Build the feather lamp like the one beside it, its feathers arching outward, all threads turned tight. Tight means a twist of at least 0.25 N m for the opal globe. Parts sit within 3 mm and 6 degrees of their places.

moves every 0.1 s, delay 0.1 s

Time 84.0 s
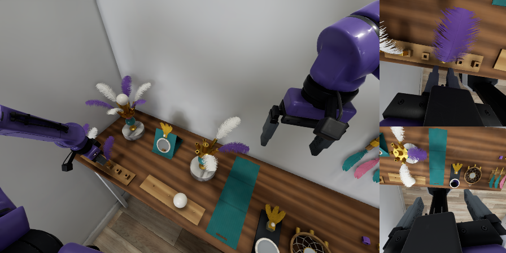C547 R555575309500600500597500476094e609524245 L402663352508599515588500452021e396540297

L502524504
L502523503
L501519503
L500512502
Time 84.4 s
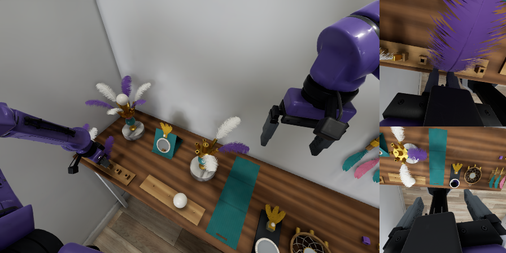C547 R555575309500600500597500476094e609524245 L403672353508599514588500453021e397547301

hold
hold
L501500500500500500497
hold
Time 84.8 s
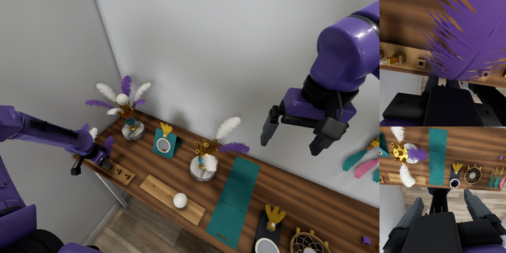C547 R555575309500600500597500476094e609524245 L403674353508599514588500452018e397548302

L500500500500500500497
hold
L500499499500500500497
hold
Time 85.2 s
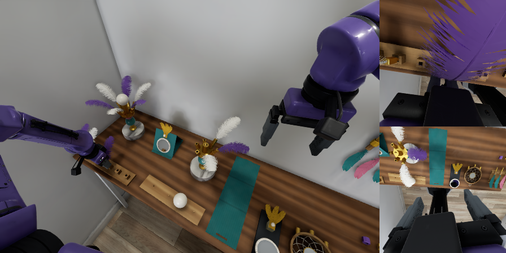C547 R555575309500600500597500476094e609524245 L403674353508599514588500452012e397548302

L500500500500500500497
L500500500
hold
L500500500500500500497
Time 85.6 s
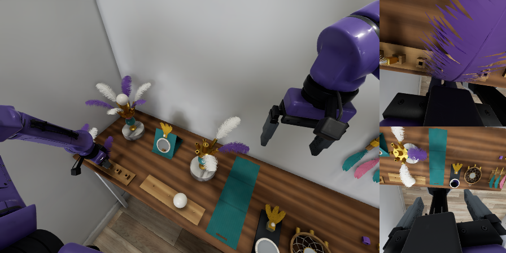C547 R555575309500600500597500476094e609524245 L403674353508599514588500452010e397548302

hold
hold
hold
L500498499504500498500
L499497498508500496497
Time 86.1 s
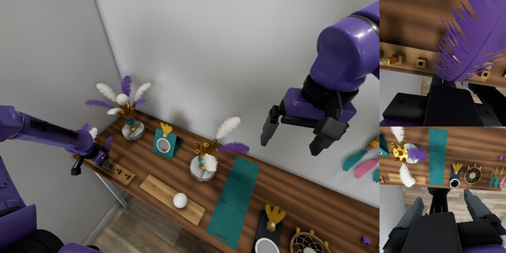C547 R555575309500600500597500476094e609524245 L403674353508599514588500452008e396548301

L499493498508500496500
L499489498506500497500
L501480499
L504472500
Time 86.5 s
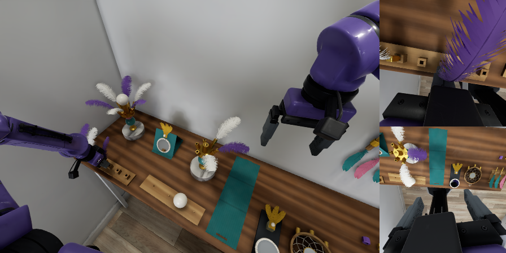C547 R555575309500600500597500476094e610524245 L403671353512597523588500452005e392546296

L514459501498499501506
L525450501497497501500
L540447502496495502500
L553451502495493502500
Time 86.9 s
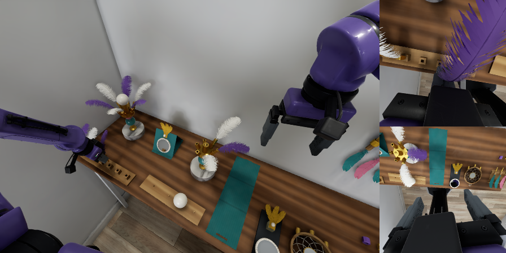C547 R555575309500600500597500476094e610524245 L408657353511597522589500454005e400532293

L563459503494492503500
L568466504493491503500
L571471505492491502500
L572475506492491502500e554487507
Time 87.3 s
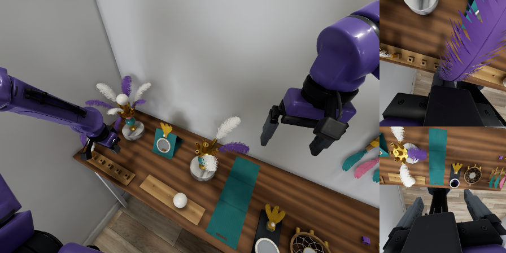C547 R555575309500600500597500476094e609524245 L429642355505599516593501464006e421520296

L573478506492490502500e551493507
L574481507493490502500e550498507
L574483508493490501500e550502508
L575485509492490501500e548507509
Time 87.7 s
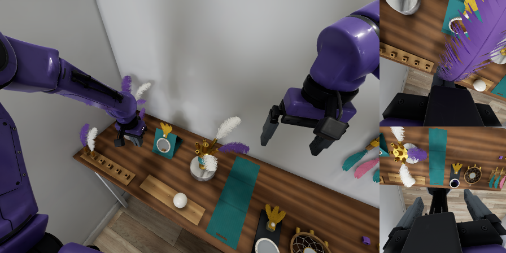C547 R555575309500600500597500476094e609524245 L455634357501600507597501475006e440519298

L575486510492490501500
L576489510492490501500
L576491510492490500500
L576493511492490500500
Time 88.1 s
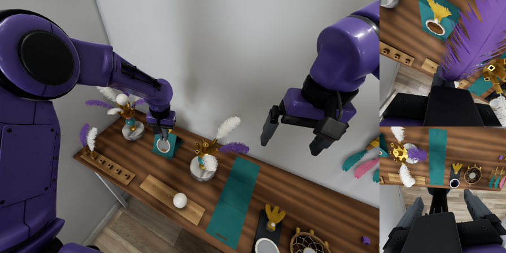C547 R555575309500600500597500476094e609524245 L481630361498600497599501487006e457524302

L575495512492490500500
L571499512493490500500
L558504509494492499500
L542508506496494499500
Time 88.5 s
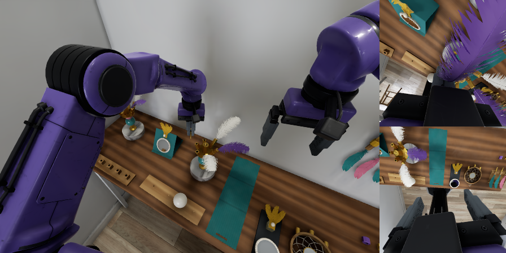C547 R555575309500600500597500476094e609524245 L507628365499599487600501500006e470538308

L523507503
hold
hold
hold
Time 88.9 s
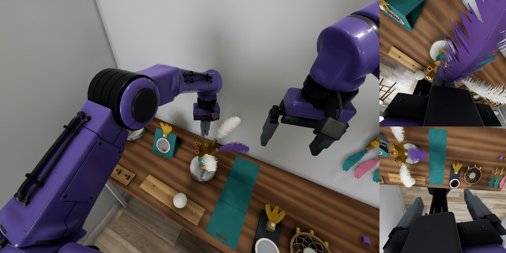C547 R555575309500600500597500476094e609524245 L515631366500599484600500503006e473543310

hold
hold
hold
L499500501
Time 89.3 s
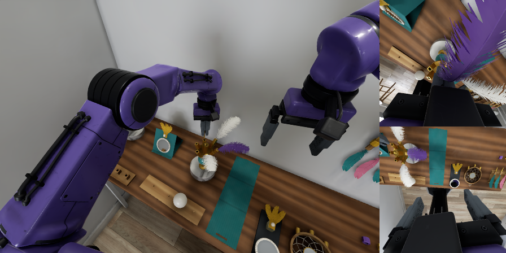C547 R555575309500600500597500476094e609524245 L515631366500599484600500503006e473543310

hold
hold
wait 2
L500501499
L500502498
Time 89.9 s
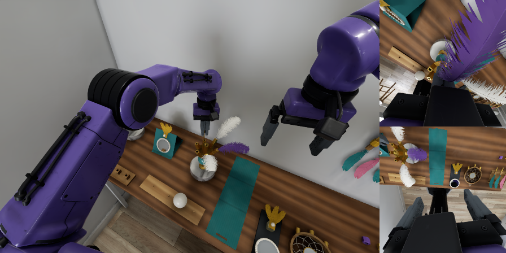C547 R555575309500600500597500476094e609524245 L515631366500599484600500503006e473543310

L501504497
L500505497
L500506497
L500506497
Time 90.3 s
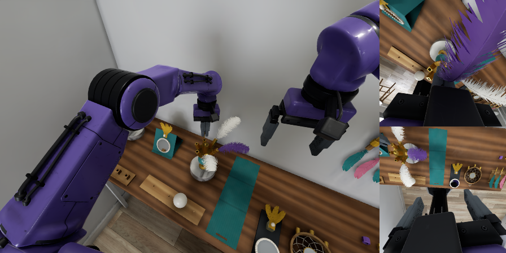C547 R555575309500600500597500476094e609524245 L515632365500599484600500503006e473543310

L500506497
L500506497
L500507497
L500507497
